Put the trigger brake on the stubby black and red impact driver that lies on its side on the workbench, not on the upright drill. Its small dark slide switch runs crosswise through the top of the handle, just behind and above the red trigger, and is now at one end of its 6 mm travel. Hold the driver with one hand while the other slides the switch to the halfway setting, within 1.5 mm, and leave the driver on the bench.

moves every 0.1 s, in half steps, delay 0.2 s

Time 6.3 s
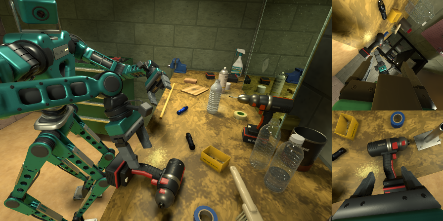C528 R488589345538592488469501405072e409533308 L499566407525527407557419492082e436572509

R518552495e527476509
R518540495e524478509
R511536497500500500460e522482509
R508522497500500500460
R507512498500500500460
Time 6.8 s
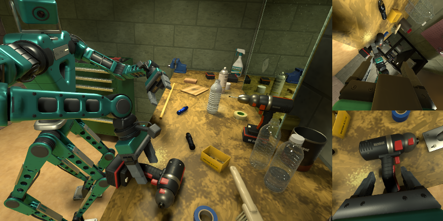C528 R493602343538592488469501405072e416527311 L499566407525527407557419492082e436572509

R503506500500500500460
R500502500500500500460
R500500500500500500460
R500500500500500500462
hold
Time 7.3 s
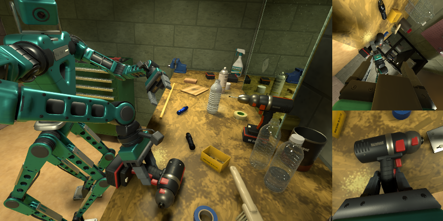C528 R494605343538592488469501405038e417526312 L499566407525527407557419492082e436573509

hold
R500494500
R500484503
R500468506501498499500 L499502499501502496500
R502450513501496499500 L498504496502506491500
R501448528504490498500 L498508490502510486500
R500448547510484498500 L498512485502512480500
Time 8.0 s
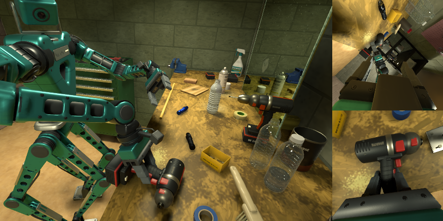C528 R494602344538592490469502405037e415527311 L499567406524527407556417491082e436573508

R500458562513478498500 L496516480503516476500
R499466572514474497500 L498518482505516474500
R498474579515472498500 L499520480503516473500
R498472579515472498500 L499518480503516473500
R497474574514474497500 L498518482506518473500
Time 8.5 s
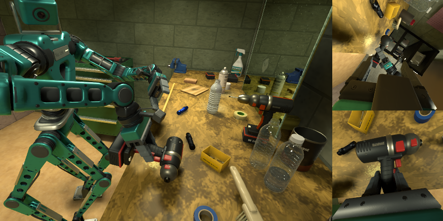C528 R494592359539592508488514402037e416524312 L499571402517526405536408482082e436574501

R497474565514476497500 L498518479505516474500
R496480548510482498500 L499518475502514477500
R497484530506490500500 L499518469503512481500
R498488514503496500500e504502501 L500516465502506489500
L501512463500502494500
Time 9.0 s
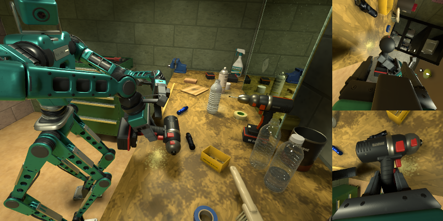C528 R494588376537589527510526404037e420520314 L499576395508526404510404475082e437573492

L500508470
L501504482501500499500
L501502493
hold
hold
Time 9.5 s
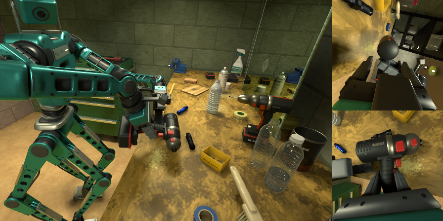C528 R494588377537588529510527404037e420521314 L499579387507526404505404474082e438572486

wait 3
L499498501
hold
hold
L498500493500500497486
L498504487501498493500
L498510476504496487500
L499514466505496480500
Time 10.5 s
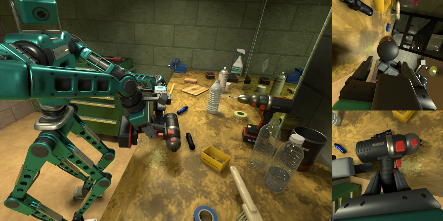C528 R494588377537588529510527404037e420521314 L499579386508526404504404474077e437572485

L498514460503496481500
L501514460504496487500
L503512467502498491500
L503508473
L502504483
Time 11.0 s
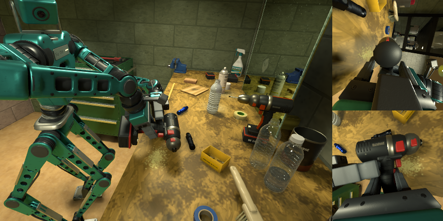C528 R494588377537588529510527404037e420521314 L500583377515528405491405470068e436571477

L501502490
L501500496
hold
hold
L499500501500500500460
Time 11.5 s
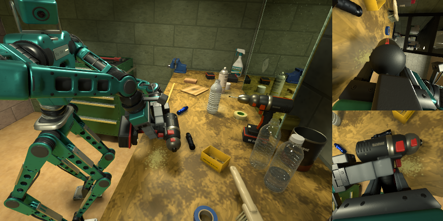C528 R494588377537588529510527404037e420521314 L500584373515528405491405470068e436570474

L499500501500500500460
L499500501500500500460
hold
L499498501500500500460
L499498501500500500460
L500498500501500499490
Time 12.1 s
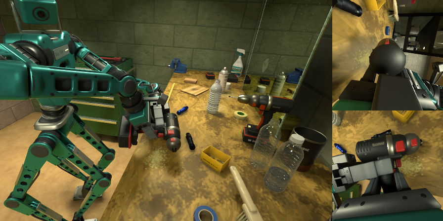C528 R494588377537588529510527404037e420521314 L500584373515528405491405470043e436570474

L499500501500500497490
L499500501499500499490
L499500501500500500490
hold
hold
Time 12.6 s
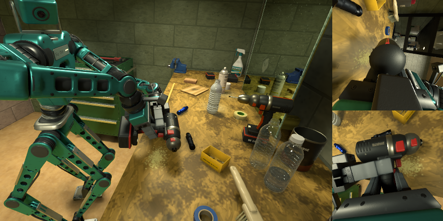C528 R494588377537588529510527404037e420521314 L500584373515529405492405470041e436570474

L499498501500500497500
hold
hold
L500500500499500499519
hold
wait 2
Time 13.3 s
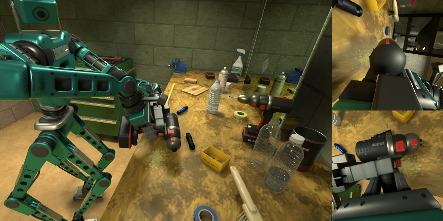C528 R494588377537588529510527404037e420521314 L500585373516528405491405470053e436570474

L497498500501500499522
L496496507
L496494516500500500500
L495490528497502506500
L496484540496504510500
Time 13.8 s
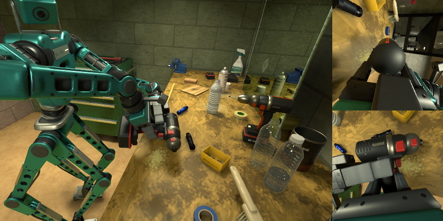C528 R494588377537588529510527404037e420521314 L500584375516529406491405470082e436571476

L496480548496504516500
L496478548495504520500
L499482537495504517500
L500488524498504511500
hold
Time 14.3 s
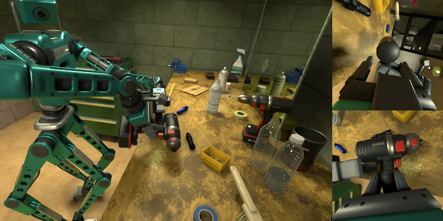C528 R494588377537588529510527404037e420521314 L499579386509527404504404473082e438572485

L499498504499500501500
hold
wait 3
L499498499
hold
L499500499
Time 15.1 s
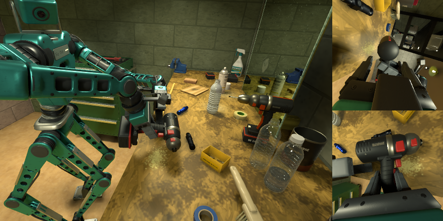C528 R494588377537588529510527404037e420521314 L499579387507526404506404474082e438572486

hold
hold
hold
L498496511
R499494499497500500500 L497492524
R500496489496504499500 L496486545
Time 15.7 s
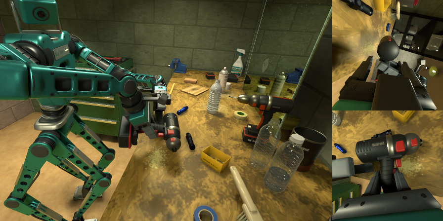C528 R494588377537588529510527404037e420521314 L499579388507526404506404474082e438572487

R499500472493510499500 L494480563
R501504449487518499500 L493474572
R501510431483524498500 L493468572
R501514419480528498500 L494464565
R499514415480530498500 L494464554
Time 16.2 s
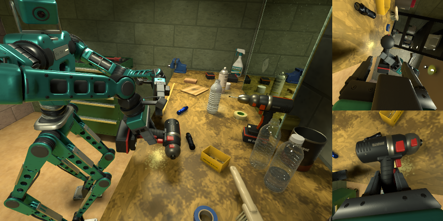C528 R494591364541590514496517402037e417524312 L498572406508526404506404474082e437573501

R499514415479530499500 L494472538
R500516421480528498500 L498480523
R499524439483522498500 L499490510
R498532460489514500500 L499496504
R499532480493506502500
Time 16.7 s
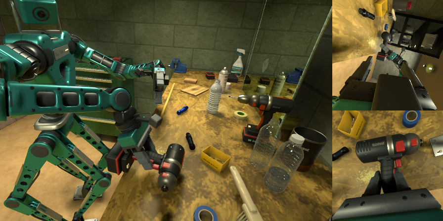C528 R495597345543590490473503404037e413528310 L497567413507527404506404474082e436572509

R498524493e509500502
R497512500e504502501
R497504503e506500503
hold
hold
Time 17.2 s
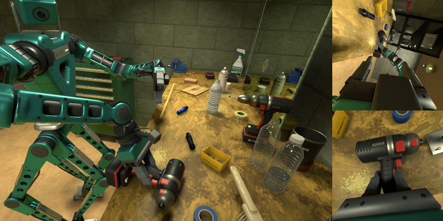C528 R495605343542590486470500405037e416527311 L497566414507526404506404474082e436572509

R497496500
hold
R499502499500500500520
hold
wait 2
R499502501 L500500500
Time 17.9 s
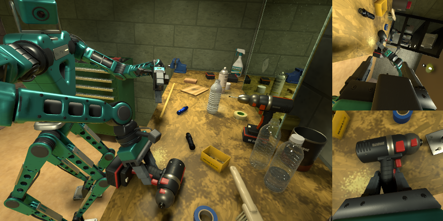C528 R495605343542590486470500405048e416527311 L497566414507526404506404474082e436572509

hold
R499500501500500500518
R496492502
R490482502
R485466505
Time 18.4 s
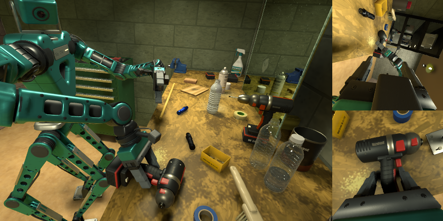C528 R495605343542590486470500405071e415528311 L497567414507526404506404474082e436572509

R478450507
R469436510
R464426510
R462420511
R464424513
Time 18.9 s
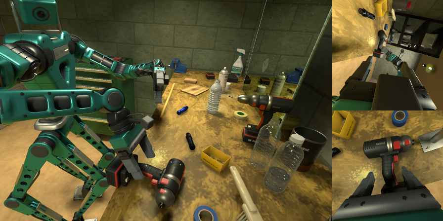C528 R488592345543589487470500405075e406536308 L497566414507526404506404474082e436572509

R473442508
R483464504
R492484503
hold
hold
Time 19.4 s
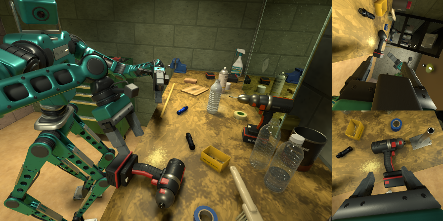C528 R481576347543589486470500405075e403541307 L497566414507526404506404474082e436572509

hold
hold
hold
hold
hold
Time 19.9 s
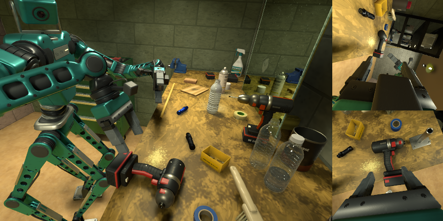C528 R481576347542590486470500405075e403540307 L497566414507526404506404474082e436572509

hold
hold
hold
hold
hold
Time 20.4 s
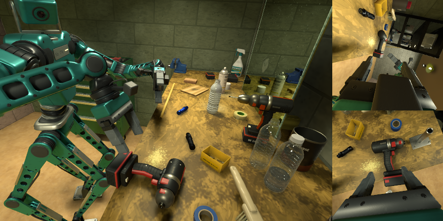C528 R481576347542590486470500405075e403540307 L497566414507526404506404474082e436572509

done
